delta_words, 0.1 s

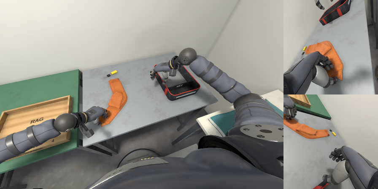R 103 464 434, 0 100 0, -84 0 55, 58, tips 15 10 125, 21 83 125, 4 83 126, -13 84 122, -28 86 109. L -233 590 231, 2 100 4, -53 4 -85, 27, tips 14 -22 125, 21 -63 126, 4 -65 125, -13 -63 122, -28 -66 109. Head -15 55. Camera 607, 0 82 57, 100 0 0

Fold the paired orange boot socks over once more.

R away 1 open 1t500500500i500500500m500500500r500500500l500500500 L right 2 down 4 away 4 tipaway 0 close 13t501491499i500507499m500505500r500506500l500505500
